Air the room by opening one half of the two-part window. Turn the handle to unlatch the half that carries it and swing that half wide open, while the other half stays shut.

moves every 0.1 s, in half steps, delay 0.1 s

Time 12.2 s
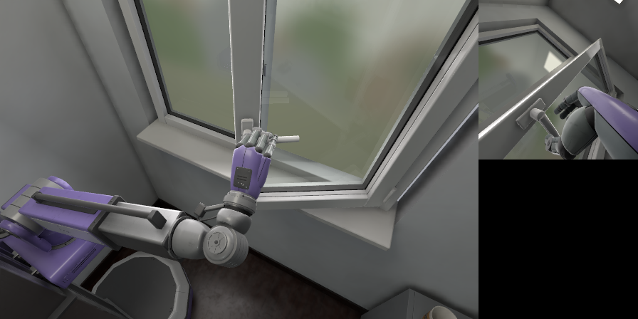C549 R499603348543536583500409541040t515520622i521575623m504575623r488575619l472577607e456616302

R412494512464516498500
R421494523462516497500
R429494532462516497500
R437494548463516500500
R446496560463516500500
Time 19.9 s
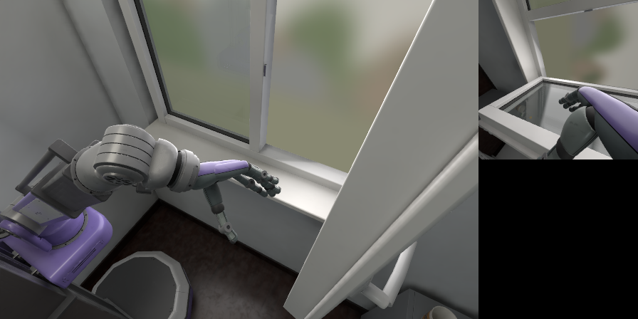C549 R499602306558566452557509581093t515490622i522603619m504605623r487605620l472601598e438580313

done
